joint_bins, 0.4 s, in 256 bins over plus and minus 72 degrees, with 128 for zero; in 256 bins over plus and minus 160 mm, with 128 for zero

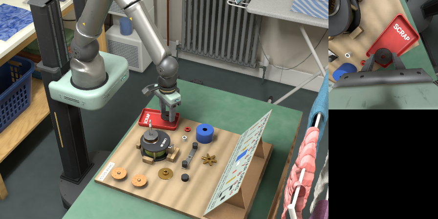R joints 10 21 -4 120 3 40 -75, 457 -99 62, 0 0 -100, -86 52 0, 51. Torso joints 527. Camera 992 -1269 1190, -32 69 -65, 91 42 -1

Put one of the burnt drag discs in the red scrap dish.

129 131 128 130 128 123 127 110 128
